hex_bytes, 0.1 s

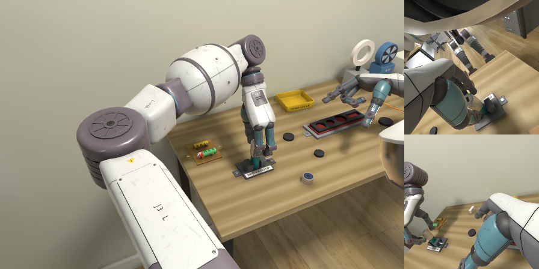R 387 502 711, -73 57 -37, -45 0 89, 85, tips 21 -14 152, 21 129 153, 8 54 93. L 119 553 634, 3 100 1, -34 0 94, 37, tips 21 -29 153, 34 -87 155, 9 -87 154. Base. Camera 643, -4 62 78, 100 6 0

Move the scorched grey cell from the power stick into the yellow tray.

8008008008008008004838008008008008008008008008007F880A8028087F7894AF9800800800800800800800800800800800800
